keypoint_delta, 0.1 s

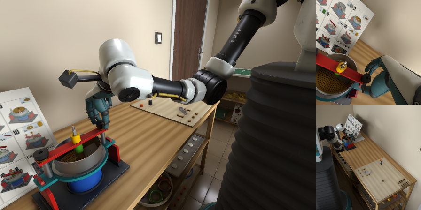R -174 245 404, 1 100 1, -74 0 67, 36, tips 15 21 125, 24 72 126, 7 72 126, -10 42 59, -22 41 54. Base. Camera 425, 1 41 91, 100 -2 0

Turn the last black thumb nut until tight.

R500500501507499521492500478t500500500i499500500m500501500r500497504l501498505 B500500500
